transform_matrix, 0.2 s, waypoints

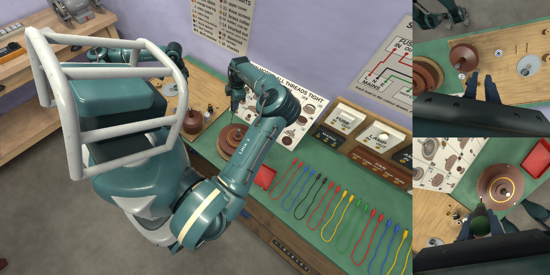R 495 31 243, -1 0 -100, -58 -81 0, 29. L 405 286 232, 0 0 -100, 39 92 0, 17. Base. Camera -10 -288 928, 36 37 -85, 67 -74 -3
right matrix: 0.812 -0.583 -0.011 0.495 -0.583 -0.812 0.004 0.031 -0.011 0.004 -1.000 0.243; gripper: 0.029
left matrix: -0.920 0.392 0.000 0.405 0.392 0.920 -0.002 0.286 0.000 -0.002 -1.000 0.232; gripper: 0.017
base: 0.000 0.000 0.000

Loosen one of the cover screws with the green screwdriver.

right matrix: 0.943 -0.332 -0.008 0.496 -0.332 -0.943 0.002 0.031 -0.008 0.000 -1.000 0.240; gripper: 0.000
left matrix: -0.920 0.392 -0.001 0.406 0.392 0.920 -0.002 0.286 0.000 -0.002 -1.000 0.232
